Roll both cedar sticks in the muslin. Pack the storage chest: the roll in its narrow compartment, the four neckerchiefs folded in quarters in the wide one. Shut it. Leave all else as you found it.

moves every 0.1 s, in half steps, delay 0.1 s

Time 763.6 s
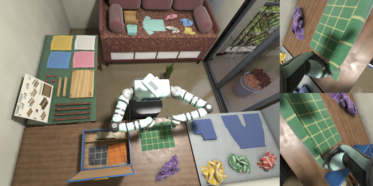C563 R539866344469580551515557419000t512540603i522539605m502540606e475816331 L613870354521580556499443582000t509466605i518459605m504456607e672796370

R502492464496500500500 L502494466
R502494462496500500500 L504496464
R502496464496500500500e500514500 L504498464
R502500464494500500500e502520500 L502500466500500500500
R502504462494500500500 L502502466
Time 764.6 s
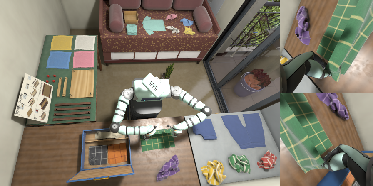C563 R541867323470584545515551415000t512540603i522539605m502540606e476820331 L615872335520579557499442581000t509466605i518459605m504456607e668799365

R502516468492500500500e508534502 L502512470502500500500
R502518470492500500500 L502516470
R502522470492498500500 L502518470
R502524472494498500500 L502518470500500500500
R499524474494500500500 L502518472
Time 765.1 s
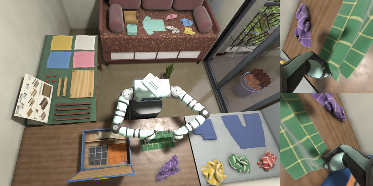C563 R542873312470587539515545412000t512540603i522539605m502540606e478829331 L616877325520578559499440580000t509466605i518459605m504456607e664804359

R499524476492500498500 L501520474500500500500
R501526478492500498500 L501520476
R501530480492500500500 L501520476500502500500
R501532482492500500500 L501522478502502500500
R501532480494500500500e508540508 L503524480
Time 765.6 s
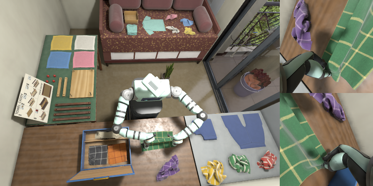C563 R542882305470589534515540409000t512540603i522539605m502540606e480837333 L616883317521577560500439579000t509466605i518459605m504456607e660810355

R501530482496500500500 L501522480
R501524486 L501518484
R501514488 L501512488
R498510494 L502506492
R498506498 L500502496
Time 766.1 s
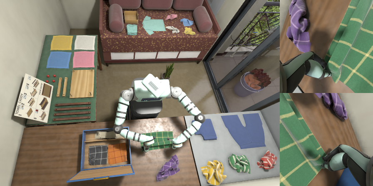C563 R543889300470590532515538409000t512540603i522539605m502540606e482843334 L617889312521577560500438579000t509466605i518459605m504456607e658814353

hold
L500498502
L500498502
hold
R500496500 L500498500502500500500
R500496496502500500500 L500498492506500502500
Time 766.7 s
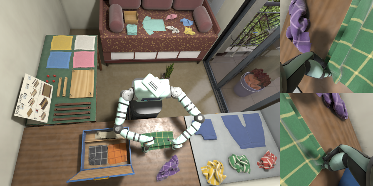C563 R543890300471590532515538409000t512540603i522539605m502540606e482843334 L617890311521577560500439579000t509466605i518459605m504456607e657814353

R498498494504500500500 L501498486508498502500
R498498494504500500500 L501500484508500500500
R500498496 L501500486506500500500
hold
hold
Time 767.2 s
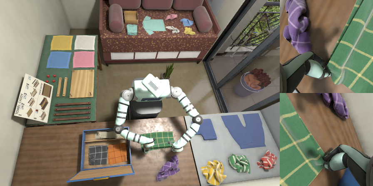C563 R543890298470589535515540410000t512540603i522539605m502540606e483843334 L617890307519573565500433575000t509466605i518459605m504456607e654816350

hold
hold
R498496500t503511495i495492496m502494496 L500496500t505482493i498510495m500507496
R498496498t502501499i496499499m501501498 L500496498t505493497i499501499m500500498
R500496498t501487501i497511501m501513499 L500496496t504507500i500486502m499489500
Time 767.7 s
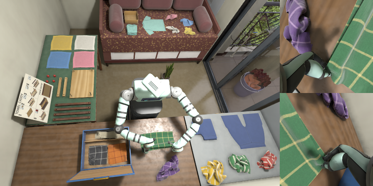C563 R543890298470589535515540410000t512540603i521541605m502541606e483843334 L617890307519573565500433575000t508466604i517458605m504455606e653816350

R500496498t501481502i497517501m501517500 Lt505514500i501487500m500489499
R500496498t501478502i498515499 L500496498t504516500i501484499m500487499
R500496498i498511499m501510500 L500496496t501510500i500491499m500493499
R500496496t500495500i499505500m501504500 Li500495500
L500496498
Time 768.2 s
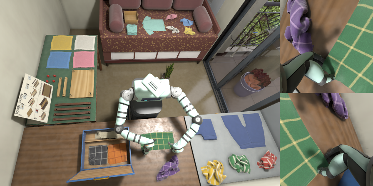C563 R543890296470589535515540410028t512519604i517559605m503559605e484843333 L617890305519573565500433575026t513480604i518441605m503441605e653816350

R498496500t500501500
Ri500499500
hold
hold
R500496496 L500496496
R499494490 L501494488498500498500
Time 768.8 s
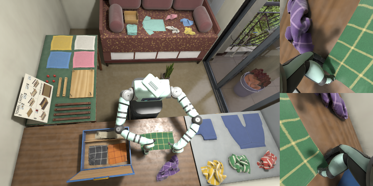C563 R543890296470589534515540410027t512520604i517559605m504559606e485843333 L618890305519573565500434575027t513481604i518441605m503441605e652817350

R499490484 L503490482496500498500
R499488480498498500500 L503488478496500500500
R501484480496498498500 L503484480494500500500
R501480482494500498500 L505480484490500499500
R501476486494500500500 L505474486488500499500
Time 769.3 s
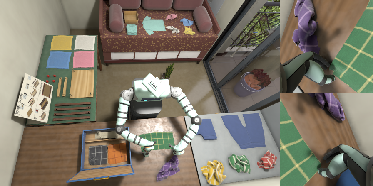C563 R543887290471590532516538409027t512520604i517559605m504559606e486841332 L619887299520576561499437578027t513481604i518441605m503441605e651816349

R501472490494500500500 L505472488490500499500
R500474492 L502476492492500500500
R500480494496500500500 L502480494492500498500
R500486496 L502484496
R498490498498500500500 L500488498496500500500
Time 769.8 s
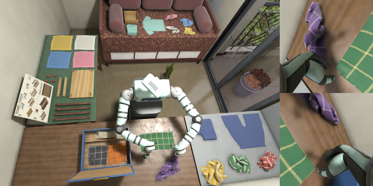C563 R544882287471591529516534407027t512520604i517559605m504559606e487838332 L620882296521580556499443582027t513481604i518441605m503441605e652813350

hold
hold
hold
R506490508496500498500t500499500i500501500m500501500 L504490504498502504500t500506500i500494500m500494500
R513482515492502496500 L510484507493504510500t500508500i500491500m500491500
R519474519488502493500 L515476511487506515500
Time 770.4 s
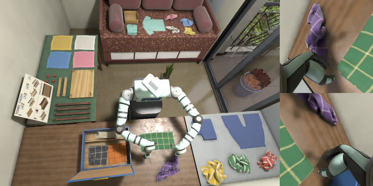C563 R545880287472592527516532407028t512519604i517559605m504560606e486838331 L620880295519582553501446584033t513483604i518438605m503438605e655812352

R525468523486502491500 L519470513483508519500
R529464526484502491500 L523468513483508521500t500502500i500499500
R529466526484502491500 L523468513485506521500
R527468525484502491500 L521470513485506521500
R529470528486500491500 L519472511483508521500
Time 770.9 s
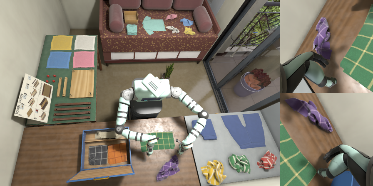C563 R551873292479597515516519403029t512519604i517560605m504560606e486836331 L625874298508591540514459590044t513489604i518432605m503432605e667810362

R534478532490500491500 L519478513483508519500
R540486536492500492500 L519486515485506519500
R544492540494500494500e530510500 L519492515487506519500
R548496545496500494500 L517496515487508519500
R548498545496498494500 L517498517485508519500
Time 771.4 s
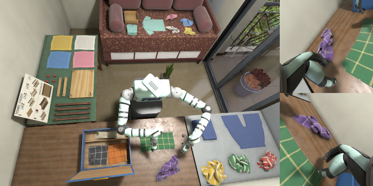C563 R564869302487599505517507402029t512519604i517560605m504560606e492835330 L631870301491596525528479594044t513489604i518432605m503432605e679811377

R548498545496498492500 L517498517485506519500
R548498545496498492500 L515498517487506519500
R548498545496498494500 L517498515485506517500
R548498545498500494500 L517498515485506517500
R548498543496500492500 L515498517487506519500
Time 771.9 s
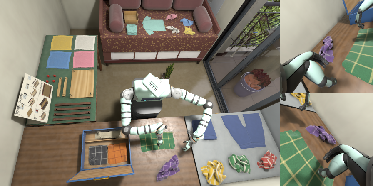C563 R578869314493600502519503402029t512519604i517560605m504560606e504835330 L636870304475596512536498593044t513489604i518432605m503432605e684813388

R548498545496498492500 L517498517485506519500
R548498545496498494500 L517498515485508517500
R546502543498498494500 L513500515485508517500
R546510541498500496500 L513504517485506519500
R546518537498500498500e549518521 L511508517487506517500
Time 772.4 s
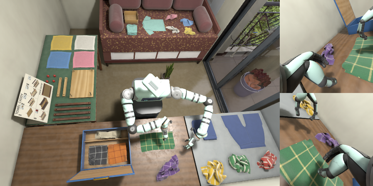C563 R592870325499600499520499402029t512519604i517560605m504560606e516836333 L640870308459591501541518590044t513489604i518432605m503432605e687817397

R546522535 L507510518487506515500e505542524
R546526535 L505512518487506517500e503556524
R546528535 L507514518487506517500e499566522
R546528535 L507514516485506517500e497566524
R544528534e545500522 L507514518487506515500e493566522
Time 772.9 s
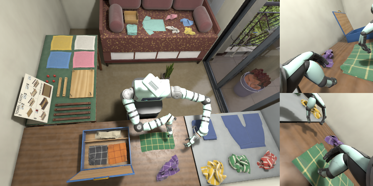C563 R606878334499600498519499402029t512519604i517560605m504560606e530840340 L643874312444583492541536584044t513489604i518432605m503432605e688831404

R535534528e537482514 L501514518489506513500e491558518
R525540519e530474510 L499514516491504510500e489544513
R511540511e520480507 L495512512e492534508
R502534504e510486503 L496508508e494524504
R498524500e506490500 L496506506e494518502
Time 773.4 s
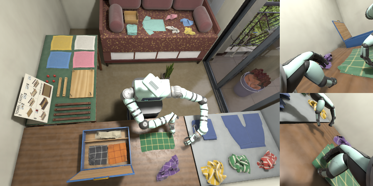C563 R613888340499600498520498402029t512519604i517560605m504560606e537836343 L643878315437577488540546579044t513489604i518432605m503432605e686840408

R498514500e506494500 L496504506e496514500
R500506502e504496502 Le496510500
hold
hold
hold
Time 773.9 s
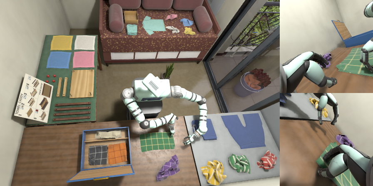C563 R614893339500600498520498402029t512519604i517560605m504560606e538834343 L643879316437577488540545579044t513489604i518432605m503432605e685843409

hold
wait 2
R498498502
R498500502
R498502502
hold
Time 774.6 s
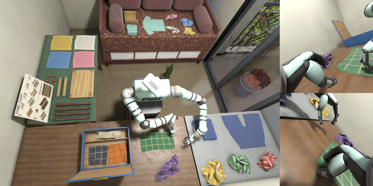C563 R614893339500600498520498402029t512519604i517560605m504560606e538834343 L643879316437577488540545579044t513489604i518432605m503432605e685843409

hold
R496500502
hold
R498500502
Rm500500499
hold
Ri501501500
hold
Rm500500501
hold
hold
R498500502
hold
Ri500501500
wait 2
Rt500504500i500496500m500495500
R498500500
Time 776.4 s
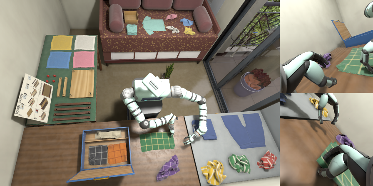C563 R614894339500600498520498402027t512519604i518559605m504559605e538835343 L643879316437577488540545579044t513489604i518432605m503432605e685843409

Rt500504500m500495500
R498500500t500504500i500496500m500495500
R498500498t500504500i500496500m500495500
Rm500495500
R498500500t500504500i500496500m500495500
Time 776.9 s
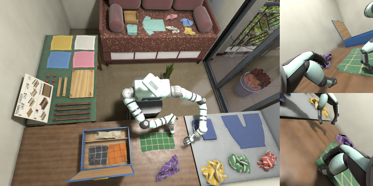C563 R614894338500600498520498402015t513525604i518553605m504552605e538835343 L643879316437577488540545579044t513489604i518432605m503432605e685843409

R498500500t500504500m500495500
R498500500t500504500i500496500m500495500
R498500498t500506500i500496500m500495500
Rt500507500m500495500
R498500498t500508499i500495500m500495500
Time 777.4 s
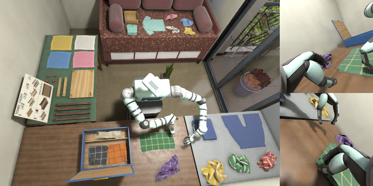C563 R614893338500600498520498402007t512527606i518549605m504545606e538835343 L643879316437577488540545579044t513489604i518432605m503432605e685843409

Rt500509499i500495500m500494500
R498500498t500507499i500494500m500494500
Ri500497499m500499499
R498502500t501515496i499493497m500496498
Rt502522493i499489496m500494497
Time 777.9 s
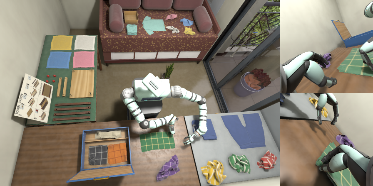C563 R614893338500600498520498402003t512528606i518546606m504541606e538834343 L643879316437577488540545579044t513489604i518432605m503432605e685843409

Rt502524491i499487495m500493497
hold
hold
hold
hold
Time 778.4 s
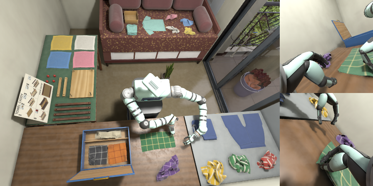C563 R614893337500600498520498402000t512532605i520543605m502540606e538834343 L643879316437577488540545579044t513489604i518432605m503432605e685843409

hold
hold
hold
R498494500498500498500 L496498502
R498488500496500498500 L492500504e496512500
R498480500494498498500 L486502505e494518504
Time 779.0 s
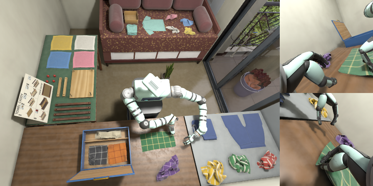C563 R614893337500600497520497402000t512533605i520542605m502540606e538834343 L642880316437577488540545579044t513489604i518432605m503432605e685843409

R498472500492498498500 L483502509e494518504
R498470498490500497500e502480496 L481502511e494518506
R498472498490498497500e504474496 L479506511e494518506
R498474496490498497500e502478496 L477508511e494518506
R498474492490498497500 L477508513e494518508
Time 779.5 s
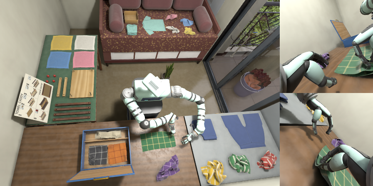C563 R614886336503599488521488403000t512533605i520542605m502540606e538828341 L637882318437577488540545579044t513489604i518432605m503432605e684848412

R498474492490498497500 L477506515e494518508
R498474492490500497500 L477506515e492518508
R498476492490500497500 L477508515e492520508
R498476494490498499500 L477508513e492518506
R498478494490498499500 L479506511
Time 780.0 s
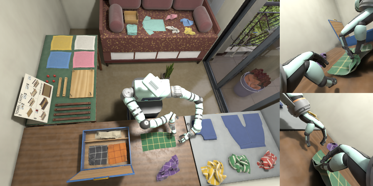C563 R614880333505598480522480405000t512533605i520542605m502540606e538826341 L632885321437577488540545579044t513489604i518432605m503432605e682852415

R498482496492500498500 L485504509
R498488498496500498500 L490502507
R498490498496500500500 L492500506
R498494500498500500500
hold
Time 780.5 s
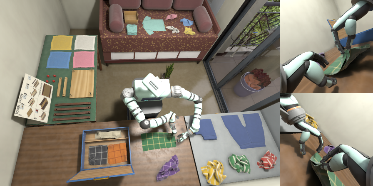C563 R615877331506597475522474406000t512533605i520542605m502540606e538824340 L629886323437577488540545579044t513489604i518432605m503432605e682853416

hold
hold
L494500504
L490504507
L487506511
L483508513
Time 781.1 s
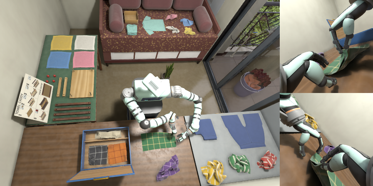C563 R615877331506597475522474406000t512533605i520542605m502540606e538824340 L628887324437577488540545579044t513489604i518432605m503432605e682854416

L481510513
L479508511
L478504505
L476500501
L476498501
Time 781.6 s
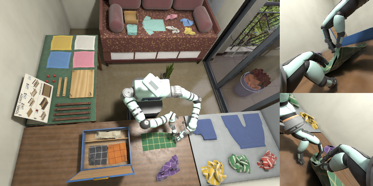C563 R615877331506597475522474406000t512533605i520542605m502540606e538824340 L623890326437577488540545579044t513489604i518432605m503432605e681855417

L474496501
L474496499
L476496497
L482496491
L491496485
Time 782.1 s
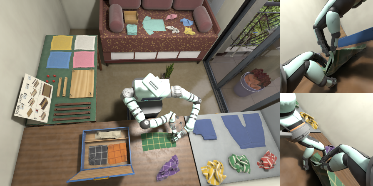C563 R615877331506597475522474406000t512533605i520542605m502540606e538824340 L616890325437577488540545579044t513489604i518432605m503432605e680856414

L497494480
L499496478
L499496478
L501496478
L499494478
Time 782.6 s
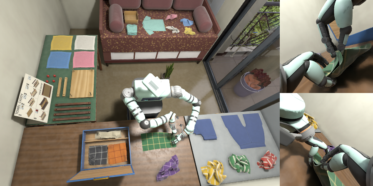C563 R615877331506597475522474406000t512533605i520542605m502540606e538824340 L616890319437577489540545579044t513489604i518432605m503432605e679857409

L499494478
L499496482
L501496486
L501496490
L498496494
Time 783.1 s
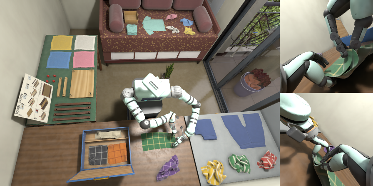C563 R615877331506597475522474406000t512533605i520542605m502540606e538824340 L617890313437577489540545579044t513489604i518432605m503432605e677858404

hold
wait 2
L500498502t500495500i500505500m500505500
L502498502
Lt500495500i500505500m500505500
L500498502t500496500i500505500m500505500
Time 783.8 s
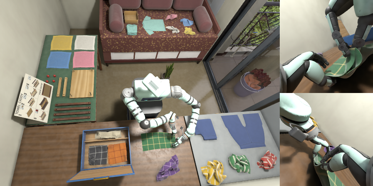C563 R615877331506597475522474406000t512533605i520542605m502540606e538824340 L617890313437577488540545579036t513485605i518437605m503436605e677859404

L502498502t500496500i500504500m500505500
L502498502t500496500i500505500m500505500
Lt500496500i500504500m500505500
L500498502t500496500i500504500m500505500
L502498502t500496500i500505500m500505500
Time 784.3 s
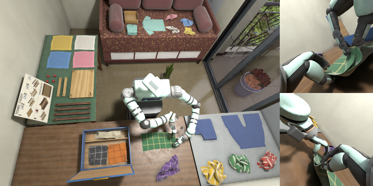C563 R615877331506597475522474406000t512533605i520542605m502540606e538824340 L618890313437577488540545579024t513480605i518443605m503444605e677859404

L502498502t500495500m500505500
L500498502t500495500i500505500m500505500
L500498502t499495500i500505500m500505500
L502498502t499495500i500505500m500505500
Lt500495500i500505500m500505500
